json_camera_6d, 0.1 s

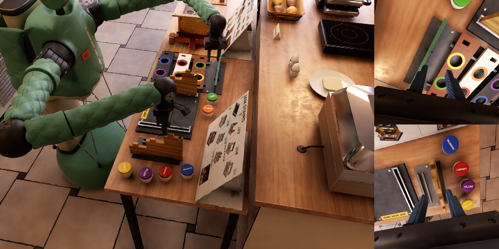R -83 15 1248, -2 66 75, -17 73 -66, 40. L 139 -349 1648, -3 66 75, -99 6 -9, 38. Base. Camera 1150, 2 -66 -75
{"right": {"position": [-0.083, 0.015, 1.248], "rotation": [0.985, 0.142, -0.100, -0.172, 0.734, -0.656], "gripper": 0.040}, "left": {"position": [0.139, -0.349, 1.648], "rotation": [0.105, 0.745, -0.659, -0.994, 0.062, -0.089], "gripper": 0.038}, "base": [0.000, 0.000, 0.000]}

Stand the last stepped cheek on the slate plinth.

{"right": {"position": [-0.084, 0.015, 1.248], "rotation": [0.985, 0.142, -0.099, -0.172, 0.735, -0.656], "gripper": 0.040}, "left": {"position": [0.166, -0.347, 1.688], "rotation": [-0.104, 0.746, -0.658, -0.994, -0.091, 0.055], "gripper": 0.038}, "base": [0.000, 0.000, 0.000]}
